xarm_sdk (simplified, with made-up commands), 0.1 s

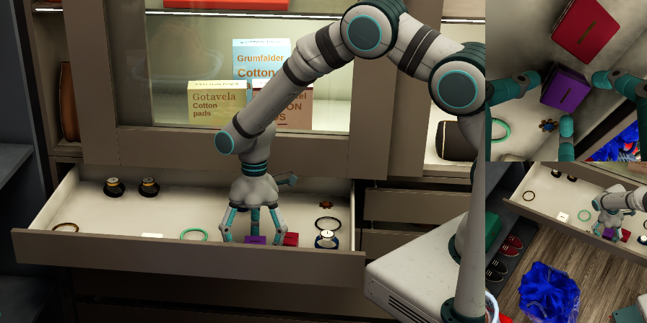R 544 168 42, -9 8 -99, -75 65 12, 77, tips 0 -48 179, 41 24 179, -42 24 179. Camera -565 1025 1017, 71 -53 -48, -60 -80 -1
arm.set_servo_cartesian([543.5, 168.2, 42.2, 173.0, 0.1, -131.0])
arm.set_gripper_position(354)
arm.move_thumb(0.0, -48.2, 178.7)
arm.move_index(41.4, 24.2, 178.6)
arm.move_middle(-41.9, 24.5, 179.2)

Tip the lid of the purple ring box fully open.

arm.set_servo_cartesian([543.4, 168.2, 42.3, 173.0, 0.1, -131.0])
arm.set_gripper_position(259)
arm.move_thumb(0.0, -36.2, 178.7)
arm.move_index(31.4, 18.1, 178.6)
arm.move_middle(-30.9, 17.5, 179.2)
